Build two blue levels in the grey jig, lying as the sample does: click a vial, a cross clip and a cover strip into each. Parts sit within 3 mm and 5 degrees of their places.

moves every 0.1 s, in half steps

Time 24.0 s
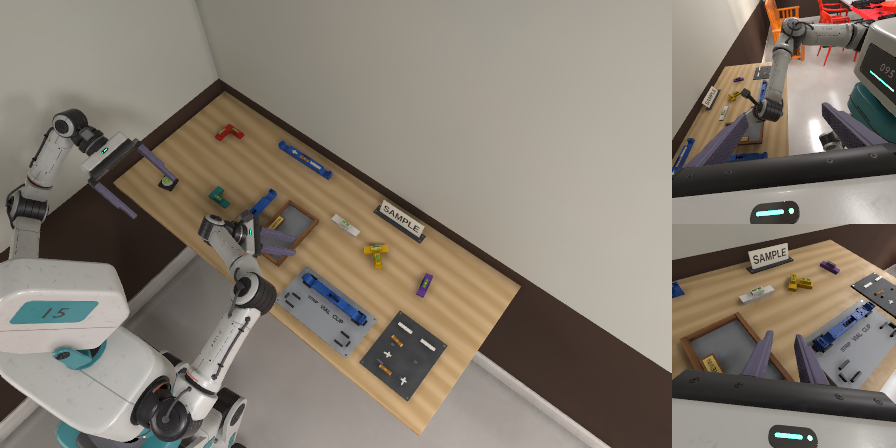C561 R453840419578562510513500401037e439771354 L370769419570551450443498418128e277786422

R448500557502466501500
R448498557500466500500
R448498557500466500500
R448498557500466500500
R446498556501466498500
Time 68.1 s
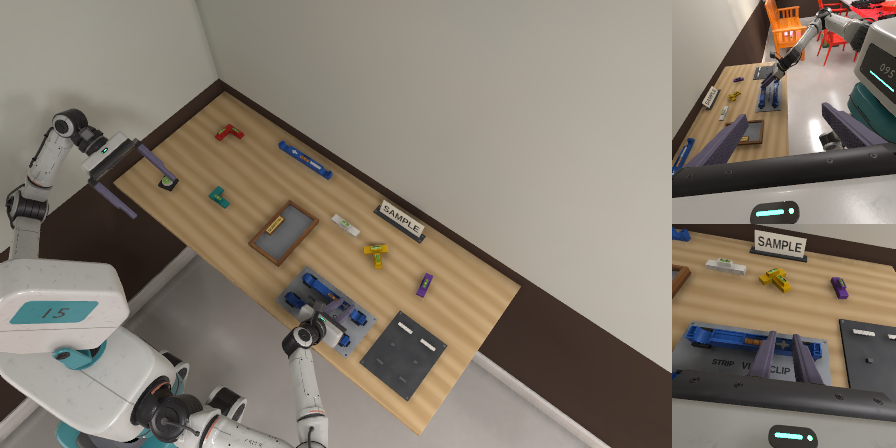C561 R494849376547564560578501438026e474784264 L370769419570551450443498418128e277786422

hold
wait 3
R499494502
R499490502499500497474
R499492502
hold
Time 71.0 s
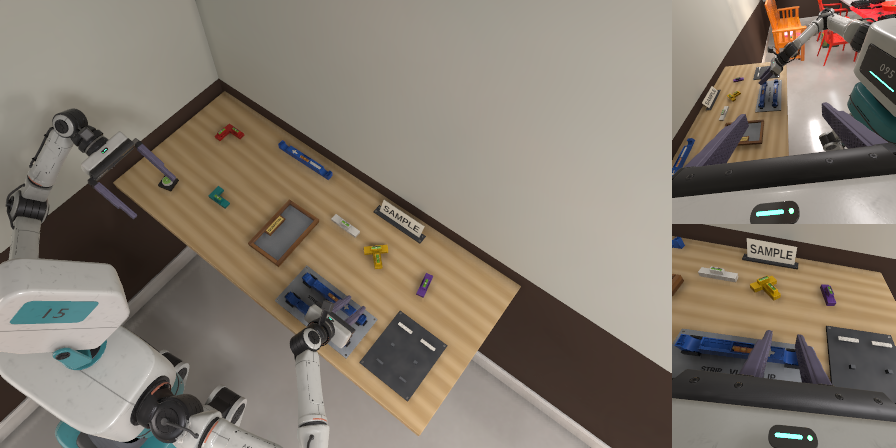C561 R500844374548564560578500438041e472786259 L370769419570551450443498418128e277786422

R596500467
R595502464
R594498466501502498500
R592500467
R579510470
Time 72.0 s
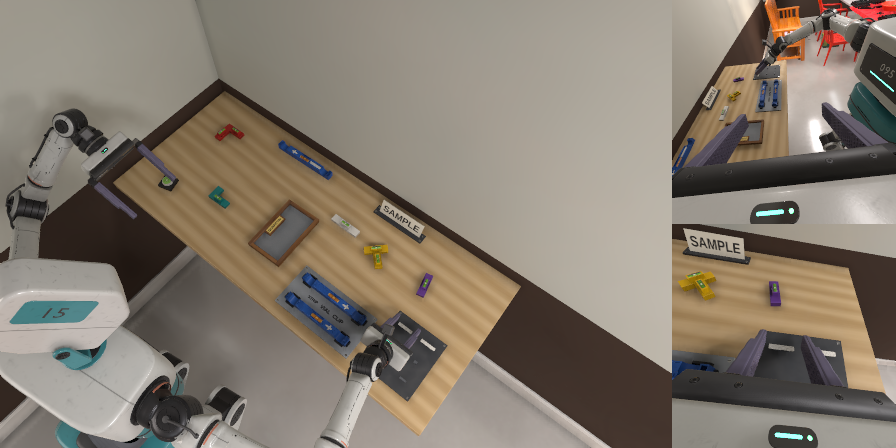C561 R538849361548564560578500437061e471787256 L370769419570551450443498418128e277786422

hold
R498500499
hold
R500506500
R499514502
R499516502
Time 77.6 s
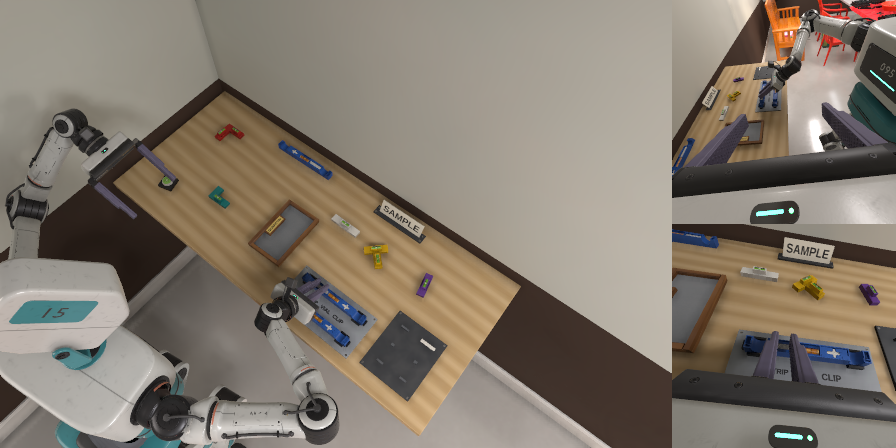C561 R476847391548564560578500437019e478782287 L370769419570551450443498418128e277786422

hold
hold
R501508498
R499516497
R500520496
R499528493
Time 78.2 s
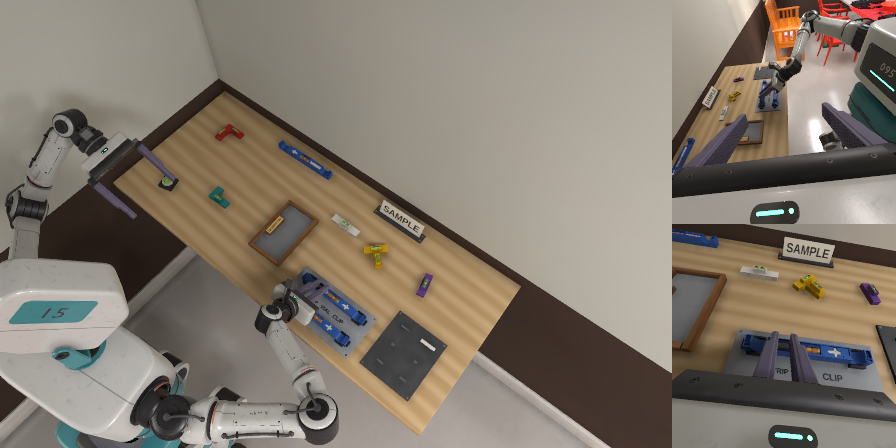C561 R476849391548563560578500437019e478783287 L370769419570551450443499418128e277786422

R498538490
R498546486
R498548486
hold
hold
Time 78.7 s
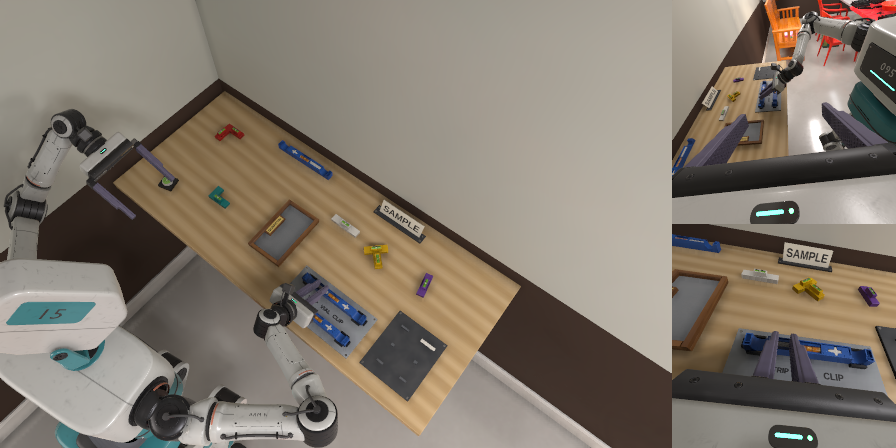C561 R475849391550560563578501438019e478785287 L369769419571551450443499418128e277786422

hold
R501530494
R504512495488502507540e500486504
R517486493490500506540e499478484
R534462485493500505540e498482459
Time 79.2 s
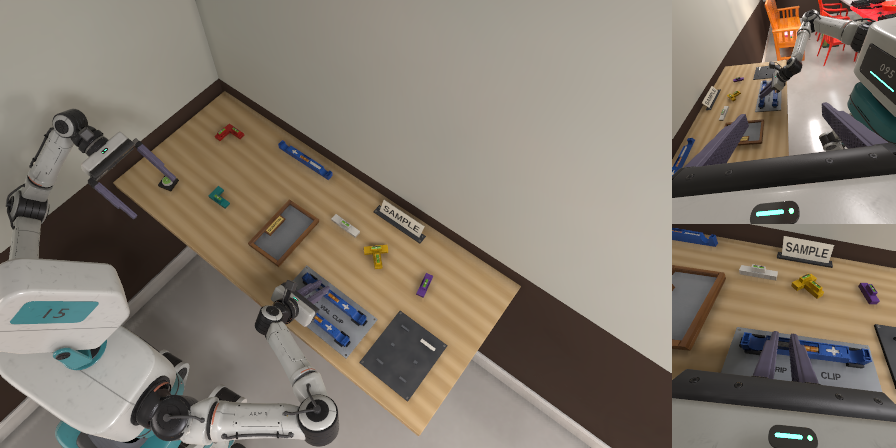C561 R476848390548564560578500438021e478782286 L370769419570551450443498418128e277786422

R562464468494502504540e495490437
R582488455494500504500e491498422
R587500454496500505500
R587500454496500505500
R587500454494500504500
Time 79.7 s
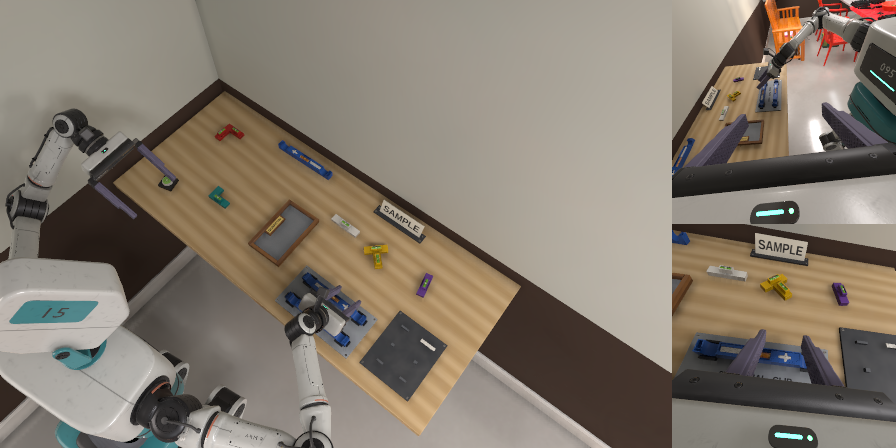C561 R498844379545569557578500437061e475783267 L370769419570551450443498418128e277786422

R585500453494500504500
R585500453494500504500
R586500451494500504500
R585500453494500504500
R585502453494500504500
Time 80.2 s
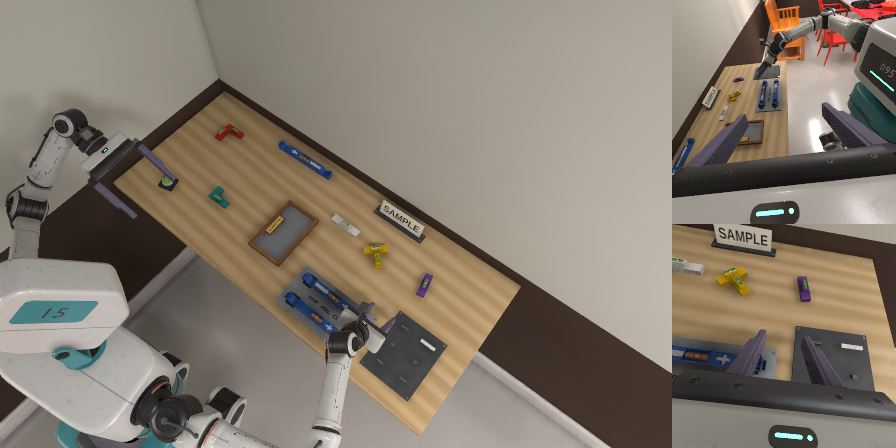C561 R522844366542574553578500437061e472785259 L370769419570551450443498418128e277786422

R588502452494502504500
R588502452494502504500
R585500454494500504500
R582502455494500504500
R570510461495500502500
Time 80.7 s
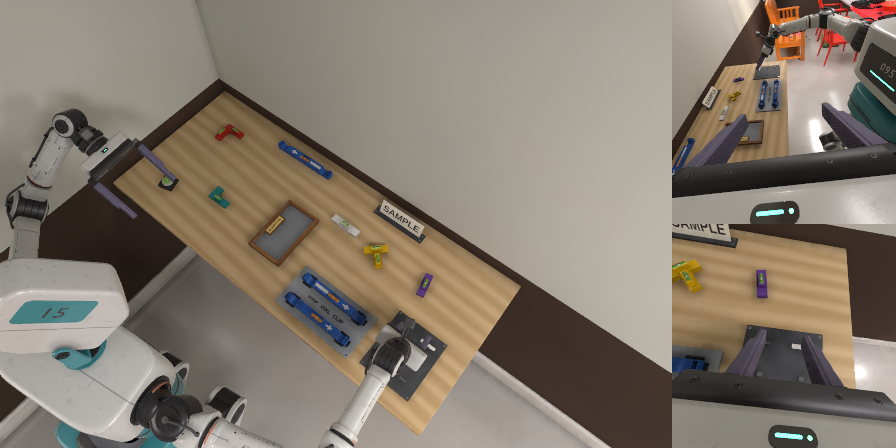C561 R543844354539578549578501437061e473784261 L370769419570551450443498418128e277786422

R555520469497500501500e508490524 Le499500502
R531524482497500501500
R512522493
R503518499
hold
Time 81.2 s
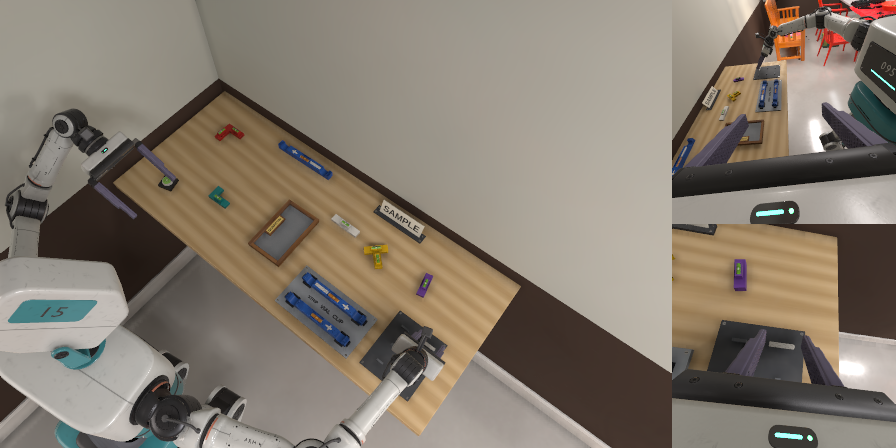C561 R553849348538580547578500437061e474783265 L370769419570551450443499418128e277786422

hold
hold
R500506500
R500514500
R497516501
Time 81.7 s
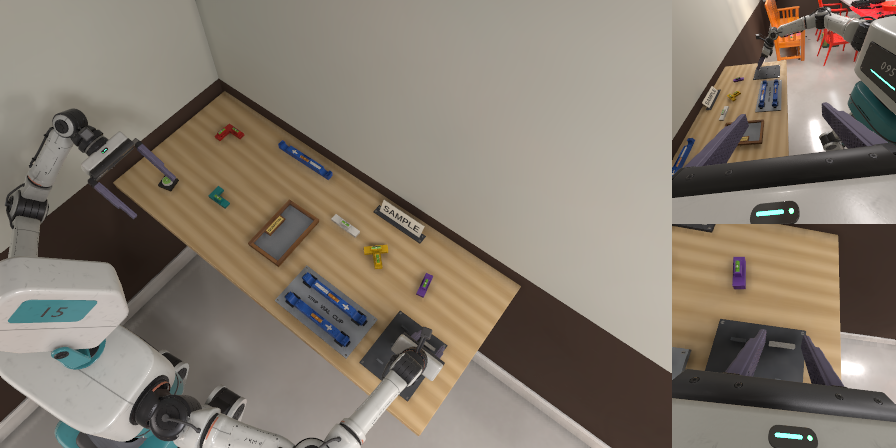C561 R553851348538580547578500437061e474784266 L370769419570551450443498418128e277786422

R499512502
R499508502
R500504500500500500483
R500504500
hold
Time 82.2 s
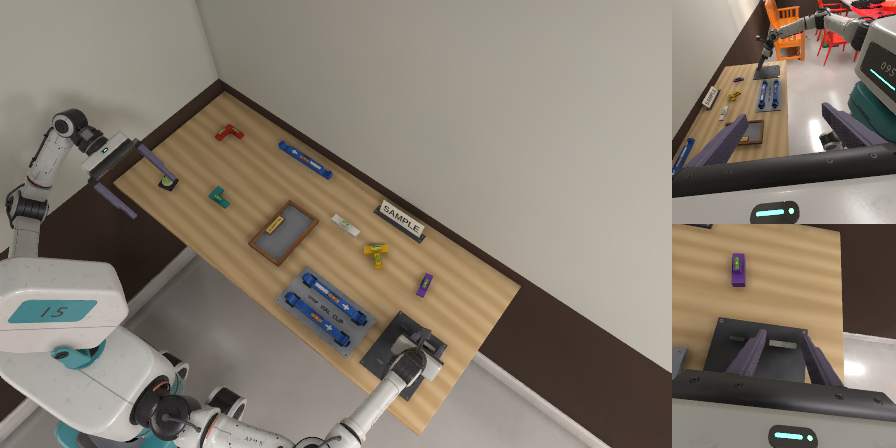C561 R553853349538580547578500437061e475784266 L370769419570551450443498418128e277786422

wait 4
R500500500500500500496
hold
hold
R497480501
R489462504
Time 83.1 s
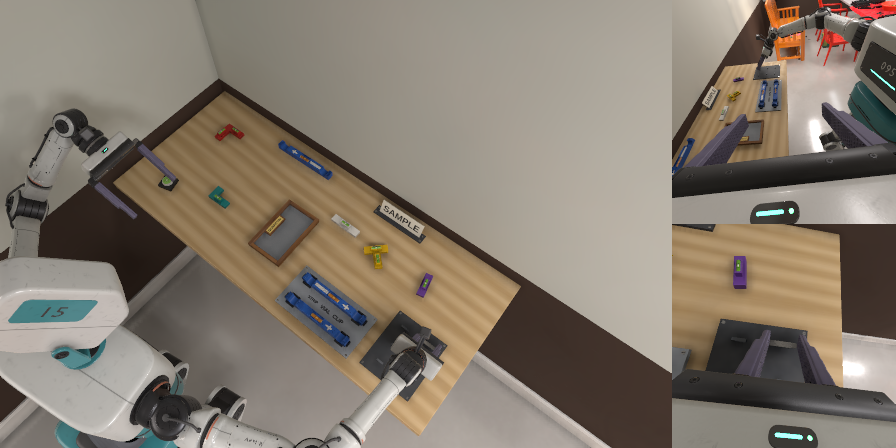C561 R553852349538580547578500437047e474784266 L370769419570551450443498418128e277786422

R459458511
R428462520
R411476528
R403494530
R400502531
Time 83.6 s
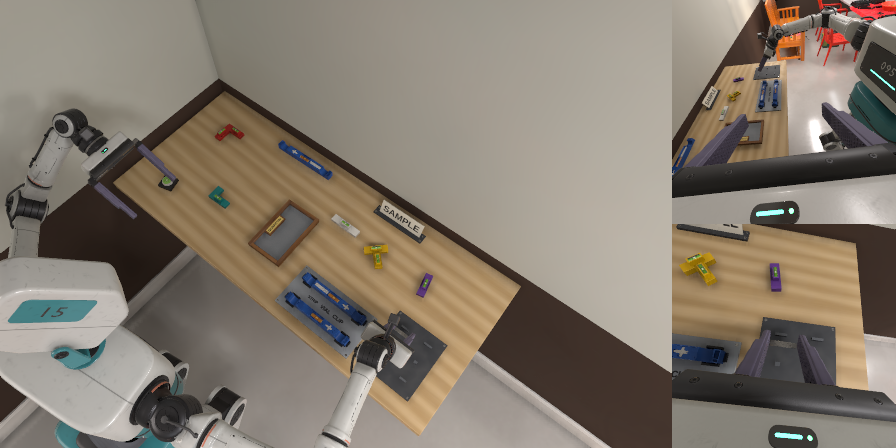C561 R531844355539580547577499437047e471784257 L370769419570551450443498418128e277786422

R398502530
R398500530
R398502530
R398502530
R398500530
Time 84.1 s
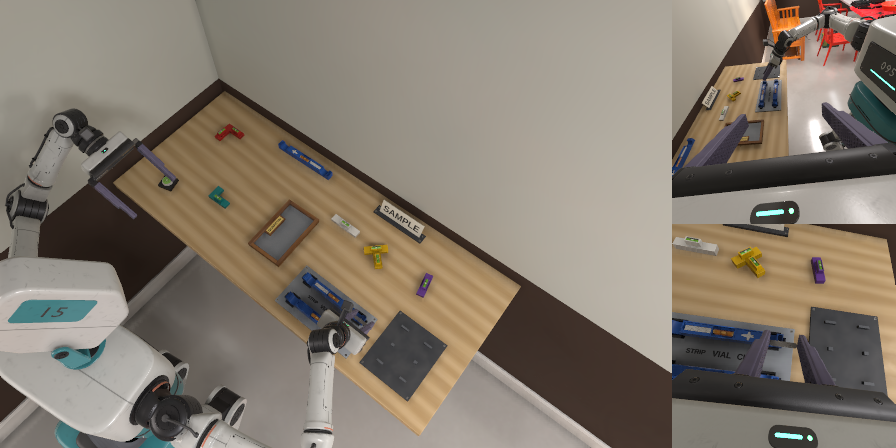C561 R503844364539580547578500437047e471785257 L370769419570551450443498418128e277786422

R400502531
R400502531
R400500531
R400500531
R406500528
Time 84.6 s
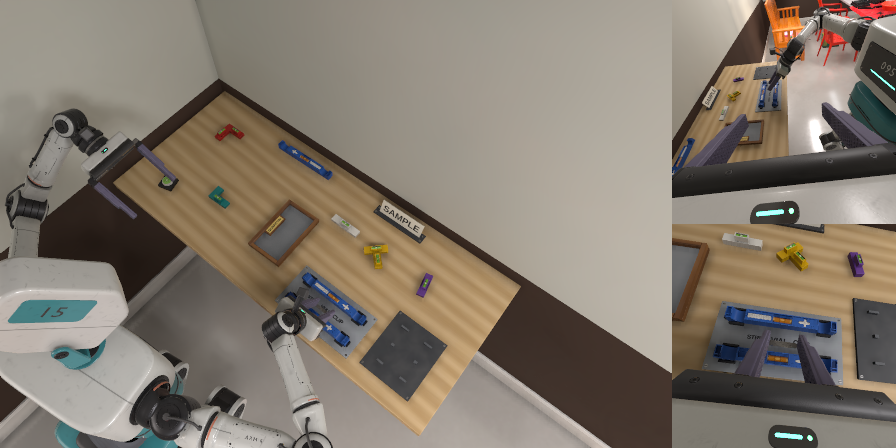C561 R475844372538580547578500437047e475783269 L370769419570551450443498418128e277786422

R417502524e510466570
R440504518e506460556
R468502511
R485504504
hold
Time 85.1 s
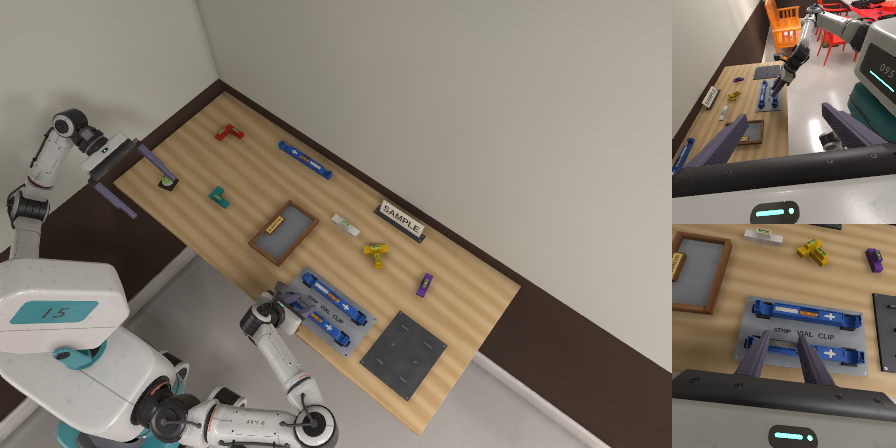C561 R463844376538580547578500437047e477777281 L370769419570551450443498418128e277786422

R500502500
hold
hold
hold
R500508500
R500516500
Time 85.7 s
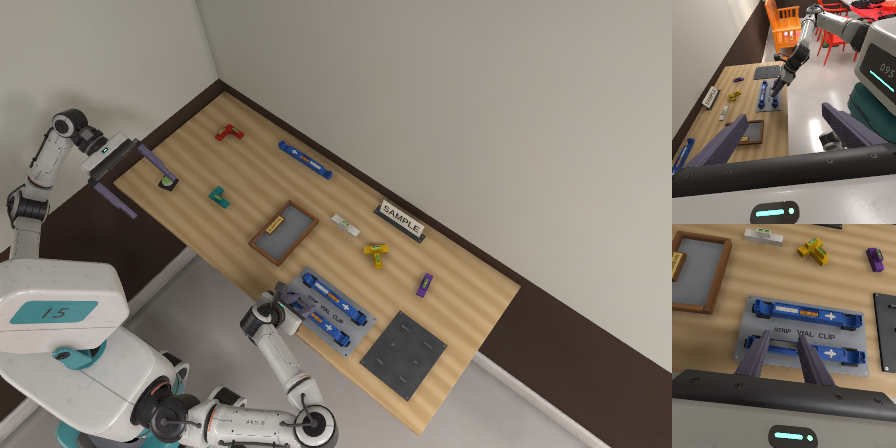C561 R463845376538580547578500437047e477778281 L370769419570551450443498418128e277786422

R500516500
R500514500
R500510500
R500506500500500500510
R500502500500500500504
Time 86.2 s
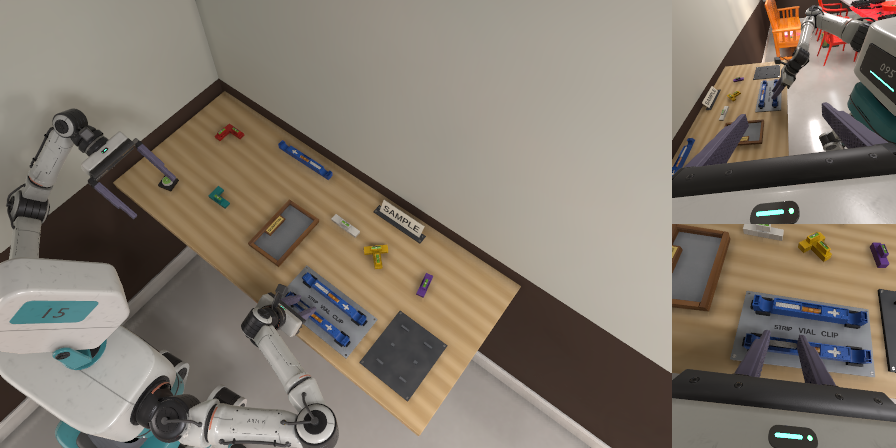C561 R463849376538580547578500437047e477779282 L370769419570551450443498418128e277786422

hold
hold
hold
hold
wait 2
R501496498
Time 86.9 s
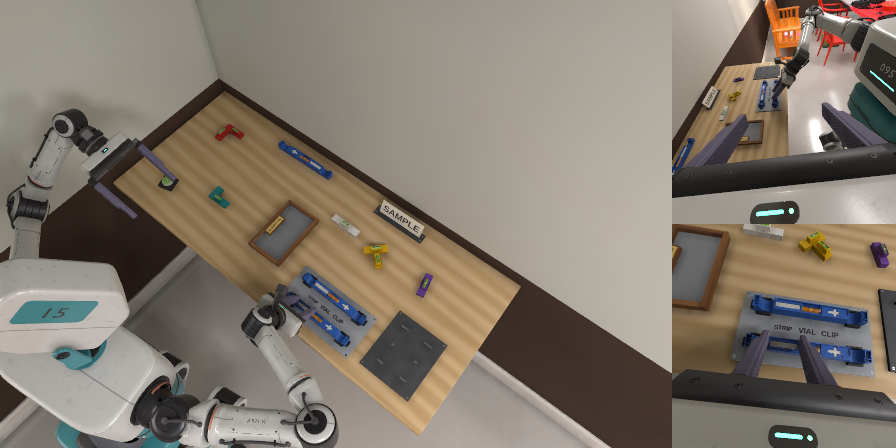C561 R463849376538580547578500437051e477779282 L370769419570551450443498418128e277786422

R501494498500500500468
hold
hold
hold
hold
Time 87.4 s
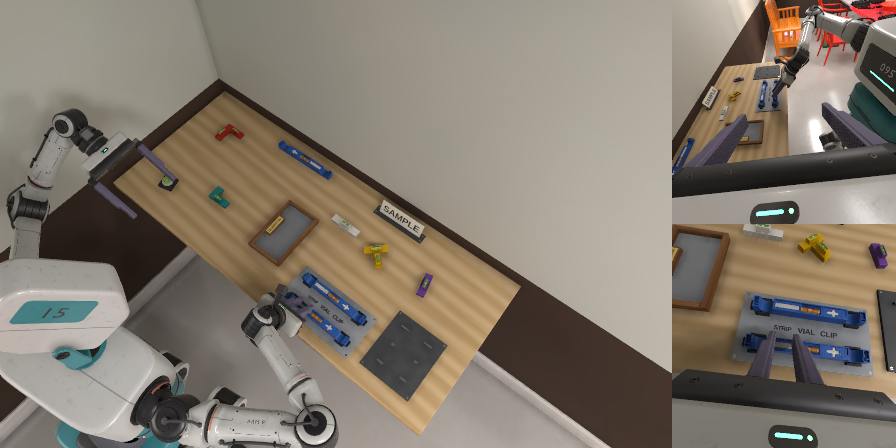C561 R464848375538580547578500437020e477779281 L370769419570551450443498418128e277786422

hold
hold
R500508500
R500516500
R500520496
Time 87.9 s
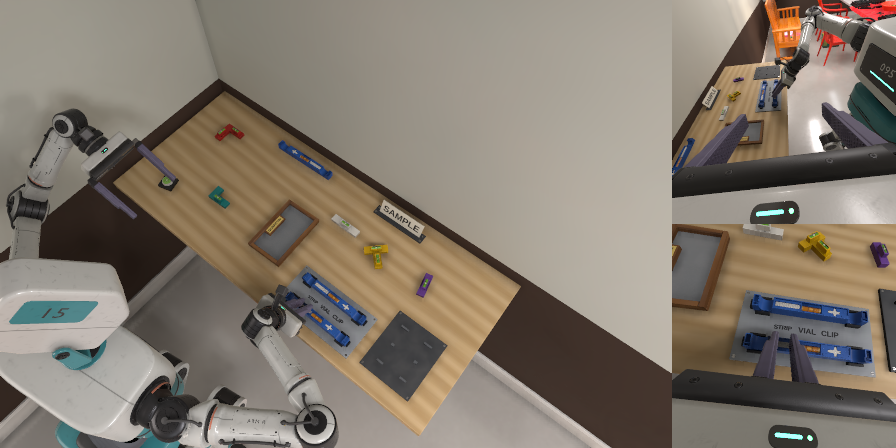C561 R464849375538579547578500437019e477779282 L370769419570551450443499418128e277786422

R499528493
R498538490
R499544488
R500546487
hold
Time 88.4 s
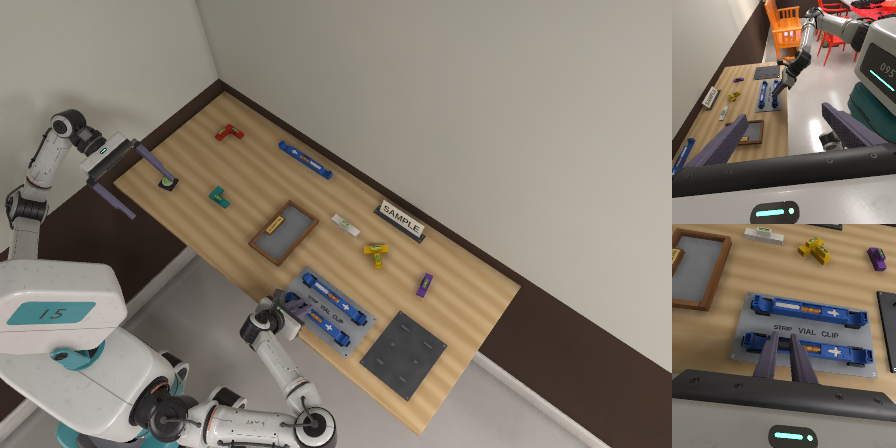C561 R463849375540577550578500438019e477781281 L369769419571551450443499418128e277786422

hold
R500532491
R501514494490502506540
R504482493493502505540e498482495
R511446487494500504540
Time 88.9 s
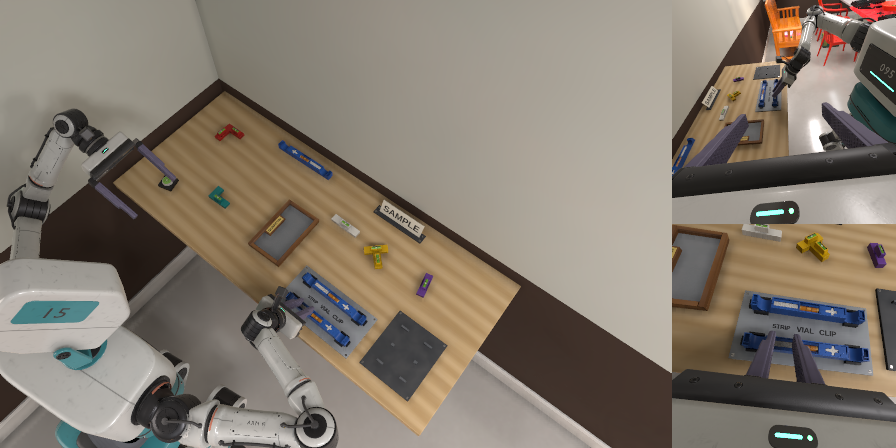C561 R464846374538579547578500437040e477779280 L370769419570551450443498418128e277786422

R521422475497500501540
R529426459500500500529
R535432450500500500500
R535434450
R531440455
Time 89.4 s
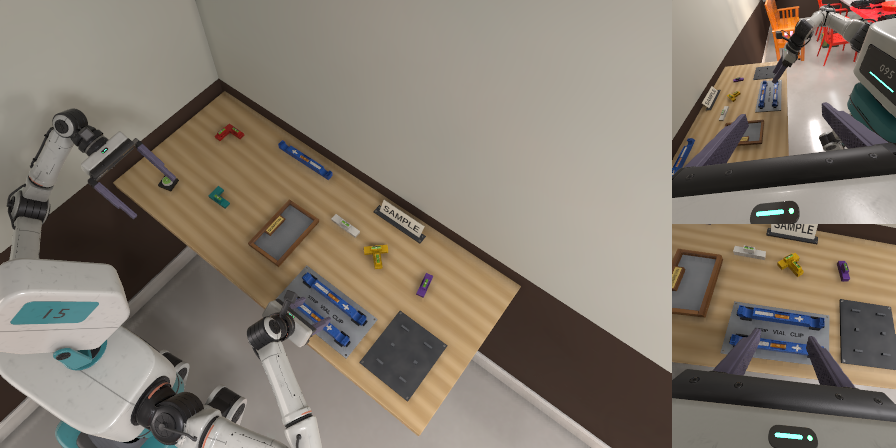C561 R472826362538580547578500437080e473781262 L370769419570551450443498418128e277786422

R527450462
R520464472
R512478484
R505492494
hold
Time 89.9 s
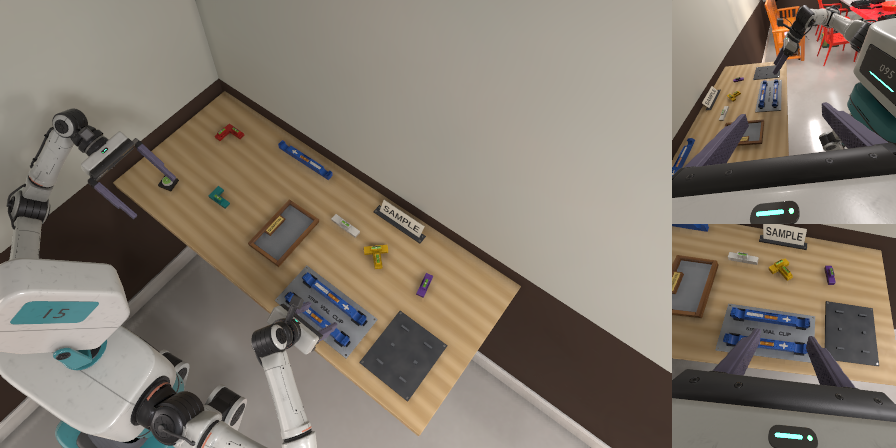C561 R476819357538580547578500437080e470784255 L370769419570551450443498418128e277786422

R500500500
hold
hold
hold
hold
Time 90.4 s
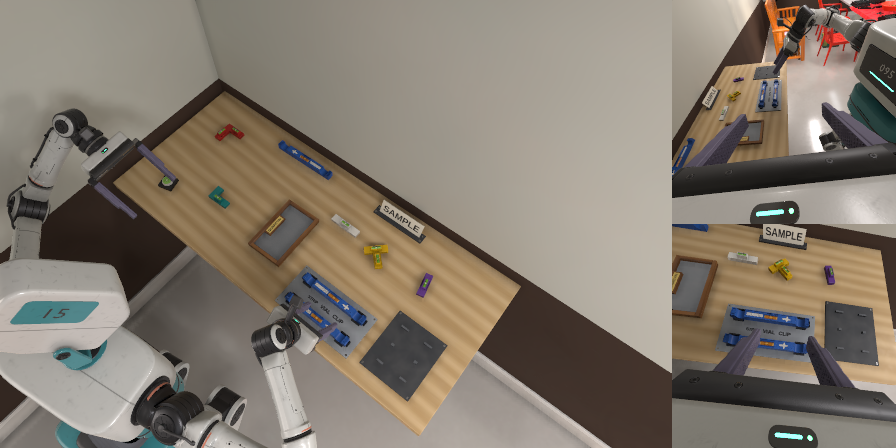C561 R476819357538580547578500437080e470784255 L370769419570551450443498418128e277786422

hold
hold
hold
hold
hold
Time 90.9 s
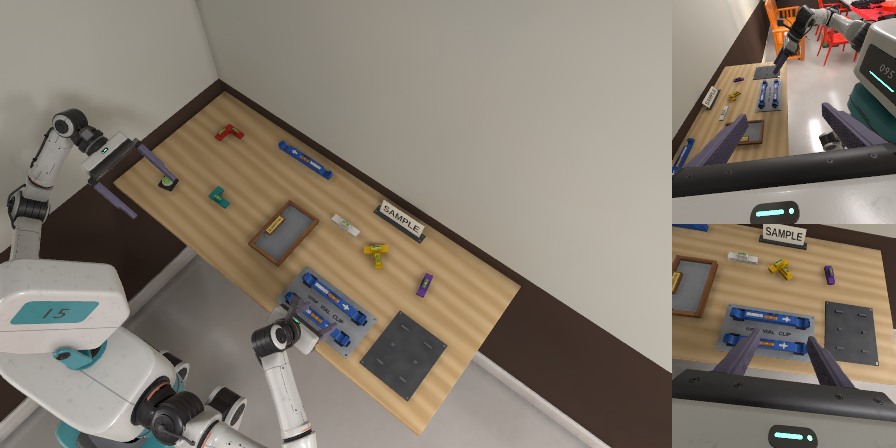C561 R476819357538580547578500437080e470784255 L370769419570551450443498418128e277786422

done
